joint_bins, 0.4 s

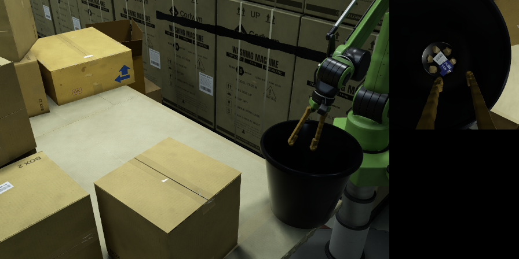R joints -48 -10 117 -10 77 -40, 400 333 1156, 25 6 -97, 97 -2 25, 60. Torso joints 298. Camera 712 1433 1912, 3 -84 -54, -100 -3 -2

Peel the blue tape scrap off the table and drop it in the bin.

127 124 121 128 128 129 255 128
